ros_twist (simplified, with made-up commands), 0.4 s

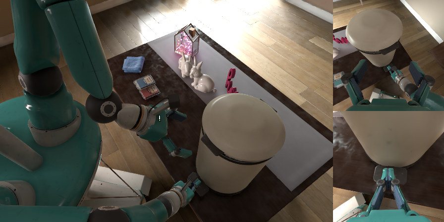R 547 126 72, 42 64 -64, 84 -55 0, 0. L 498 130 434, 72 21 -66, 29 -96 0, 96. Camera 532 -143 932, -17 56 -81, 97 22 -5

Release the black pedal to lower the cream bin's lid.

right_twist: {linear: {x: -0.081, y: -0.086, z: 0.134}, angular: {x: -0.01, y: 0.00, z: 0.00}}
right_gripper: {position: 0.060}
left_twist: {linear: {x: -0.001, y: 0.001, z: 0.001}, angular: {x: 0.00, y: 0.00, z: 0.00}}
left_gripper: {position: 0.096}
